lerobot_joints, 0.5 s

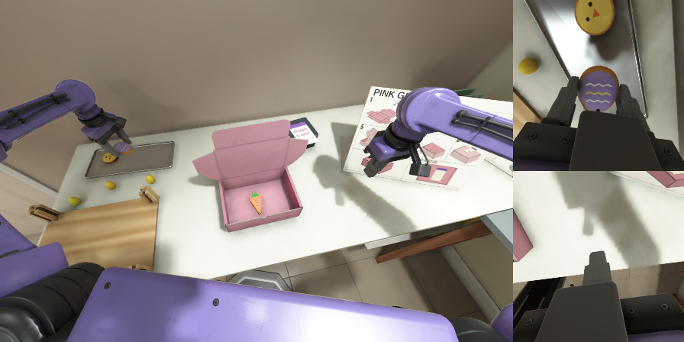R joints 130 62 54 114 -43 -99 56, 455 -272 172, -1 0 -100, 35 -94 0, 0. L joints 122 67 37 70 -45 -87 97, 514 560 85, 0 0 -100, 97 -23 0, 54. Torso joints 714. Base. Head 7 56. Camera 121 9 617, 55 7 -83, 12 -99 0
{"right_j1.pos": 129.5, "right_j2.pos": 61.9, "right_j3.pos": 53.5, "right_j4.pos": 114.5, "right_j5.pos": -43.4, "right_j6.pos": -99.5, "right_j7.pos": 55.6, "right_grip.pos": 0, "left_j1.pos": 122.3, "left_j2.pos": 66.6, "left_j3.pos": 37.2, "left_j4.pos": 70.4, "left_j5.pos": -44.5, "left_j6.pos": -87.3, "left_j7.pos": 97.4, "left_grip.pos": 57, "t1.pos": 713.8, "forward.pos": 0.0, "left.pos": 0.0, "turn_left.pos": 0.0, "pan.pos": 7.2, "tilt.pos": 56.4}

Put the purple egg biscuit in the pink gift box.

{"right_j1.pos": 129.6, "right_j2.pos": 61.9, "right_j3.pos": 53.5, "right_j4.pos": 114.5, "right_j5.pos": -43.5, "right_j6.pos": -99.5, "right_j7.pos": 55.6, "right_grip.pos": 0, "left_j1.pos": 149.6, "left_j2.pos": 79.2, "left_j3.pos": 34.6, "left_j4.pos": 96.4, "left_j5.pos": -43.1, "left_j6.pos": -113.2, "left_j7.pos": 123.4, "left_grip.pos": 56, "t1.pos": 713.9, "forward.pos": 0.0, "left.pos": 0.0, "turn_left.pos": 0.0, "pan.pos": 7.2, "tilt.pos": 56.4}
